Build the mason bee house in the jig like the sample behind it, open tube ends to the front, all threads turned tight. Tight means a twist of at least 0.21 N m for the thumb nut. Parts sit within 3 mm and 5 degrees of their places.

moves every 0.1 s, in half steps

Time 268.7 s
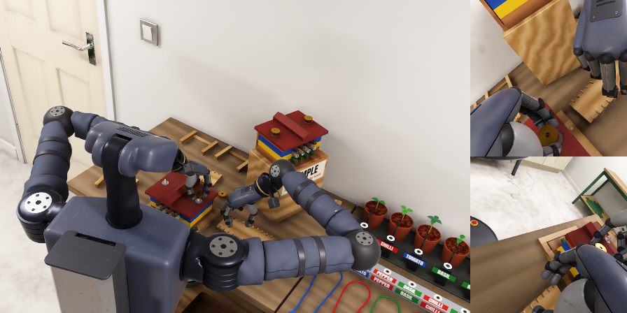C537 R524765516500600500400500507036t515521624i524572625m506572625r490540566l478539560e593720453 L493758536508599488424498435016t514469624i524438625m506438625r490457556l478458551e392708549

hold
hold
L501490498
L499480497
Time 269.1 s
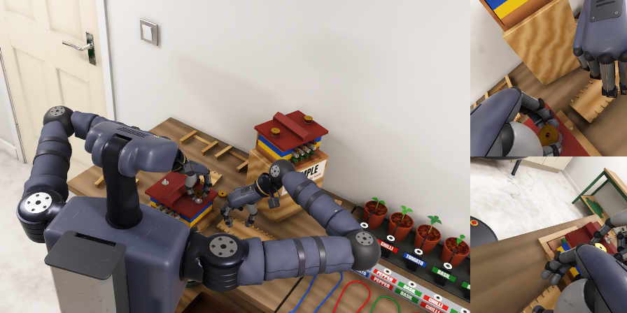C537 R524765516500600500400500507036t515521624i524572625m506572625r490540566l478539560e593720453 L493758536508599488424498435016t514469624i524438625m506438625r490457556l478458551e392707549

L500474500
L500476500
L500478500
L500480500
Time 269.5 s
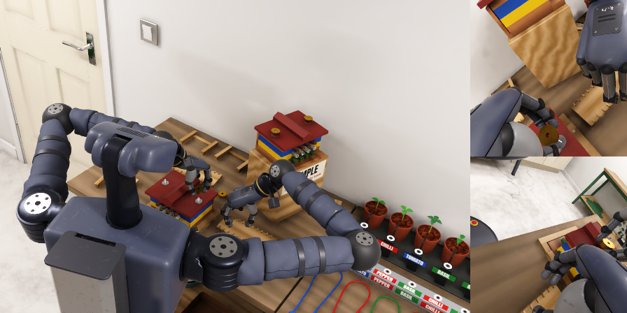C537 R524765516500600500400500507036t515521624i524572625m506572625r490540566l478539560e593720453 L493753536508599488424499435016t514469624i524438625m506438625r490457556l478458551e392705548

L500486500t503488497
hold
hold
hold
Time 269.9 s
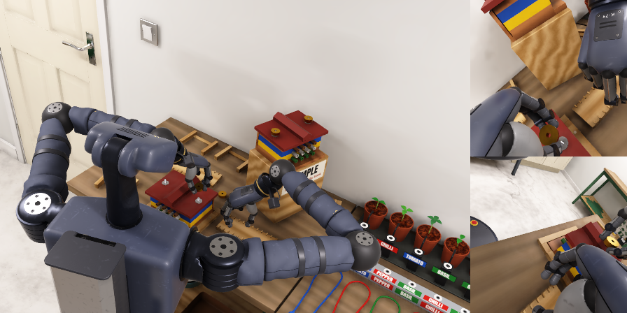C537 R524765516500600500400500507036t515521624i524572625m506572625r490540566l478539560e593720453 L493751536508599489424499435016t515469624i524438625m506438625r490457556l478458551e392704548

L500502500498500499500
L500504500494500498500
L501504503492500497500
L500506504492498497500
